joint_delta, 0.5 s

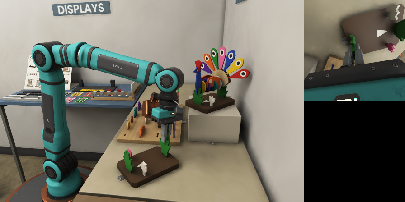R joints 37 4 98 -7 81 -145, 537 -401 939, -12 -7 -99, -94 -31 13, 5. Camera 332 -1068 1351, 22 91 -35, 97 -24 -4

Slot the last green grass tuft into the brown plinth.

R506498509522483492495
